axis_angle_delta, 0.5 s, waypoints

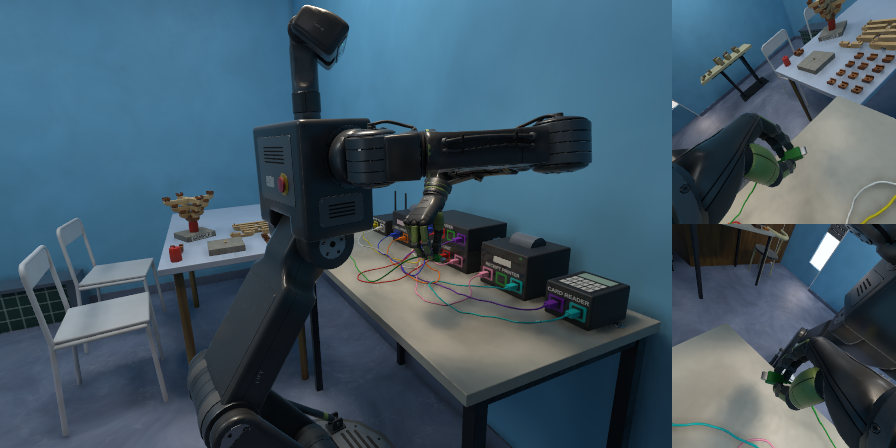R 231 -178 169, 1 -15 -99, -99 -13 1, 9, tips 15 35 124, 25 60 125, 7 58 125, -11 43 56, -22 42 51. L 346 397 184, 6 16 -98, 89 -45 -2, 9, tips 16 -34 124, 24 -59 125, 6 -56 125, -10 -43 56, -22 -42 51. Base. Camera -351 -751 444, 48 84 -24, 86 -51 -5

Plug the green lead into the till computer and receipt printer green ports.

right position: 3.8 -4.5 1.7; rotation: -0.07 0.04 1.00 17.2; gripper: 0.0; thumb: 0.2 1.7 -0.6; index: -0.2 -0.9 -0.3; middle: -0.1 -0.8 -0.3; ring: 0.0 0.0 0.0; little: 0.1 -0.1 0.1
left position: 3.1 -12.1 0.2; rotation: 0.03 0.01 -1.00 18.3; gripper: 0.0; thumb: 0.2 -2.4 -1.0; index: -0.2 1.3 -0.5; middle: -0.1 1.1 -0.6; ring: 0.0 0.0 0.0; little: 0.0 0.0 0.0
base: 0.0 0.0 0.0
